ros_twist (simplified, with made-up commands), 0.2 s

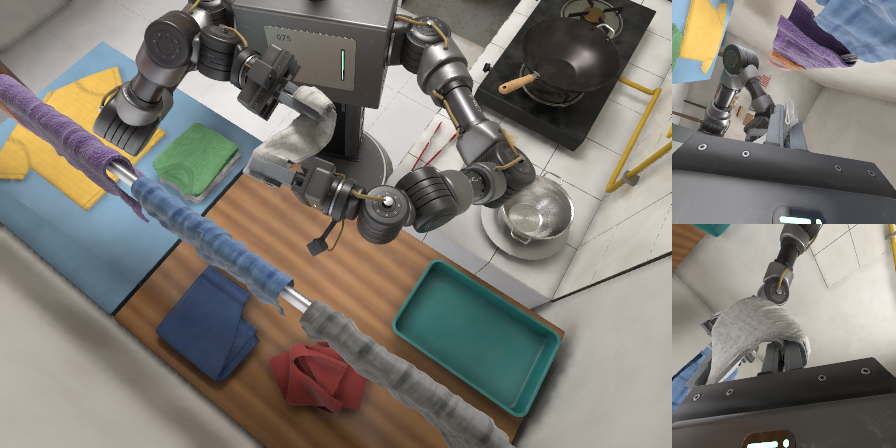R 436 94 1211, 39 92 0, -86 37 35, 4. L 552 31 1198, -17 -98 7, 27 2 96, 4. Base. Camera 841 224 1751, -37 -9 -93, -22 98 -1

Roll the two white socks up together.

right_twist: {linear: {x: -0.002, y: 0.000, z: -0.001}, angular: {x: -0.02, y: -0.08, z: 0.00}}
right_gripper: {position: 0.000}
left_twist: {linear: {x: -0.009, y: 0.020, z: 0.096}, angular: {x: 0.00, y: -0.64, z: -0.15}}
left_gripper: {position: 0.000}
cmd_vel: {linear: {x: 0.000, y: 0.000}, angular: {z: 0.00}}
